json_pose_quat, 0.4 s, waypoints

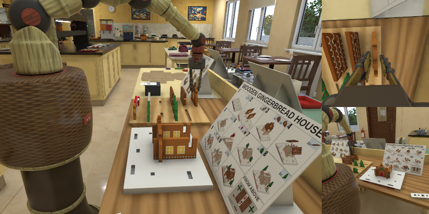R 647 521 112, 0 0 -100, 99 17 0, 27. Base. Camera 594 -718 445, -12 93 -35, 99 13 1
{"arm": {"position": [0.647, 0.521, 0.112], "rotation": [0.002, -0.645, -0.765, -0.001], "gripper": 0.027}, "base": [0.000, 0.000, 0.000]}

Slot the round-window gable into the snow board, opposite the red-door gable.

{"arm": {"gripper": 0.000}}
